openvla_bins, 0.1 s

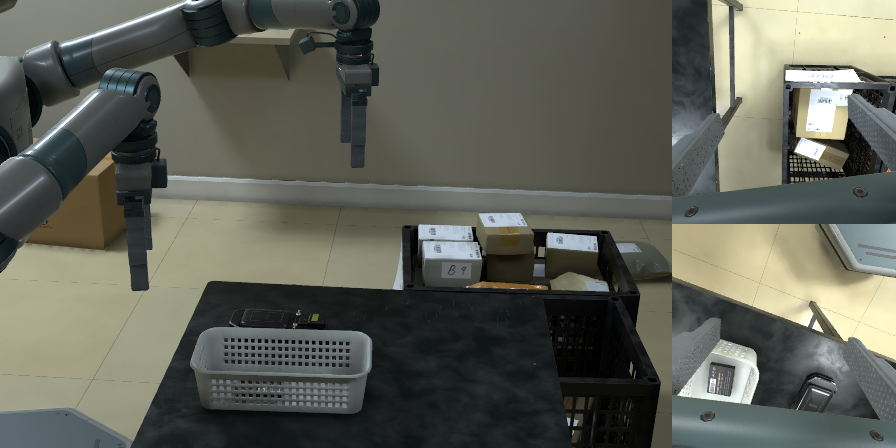R -292 56 1524, -1 92 40, -13 -40 91, 128. L 30 -142 1890, -1 92 40, -13 -40 91, 128. Camera 840, 1 -92 -40

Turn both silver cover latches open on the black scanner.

136 125 136 128 123 126 255 127 122 143 128 123 126 255
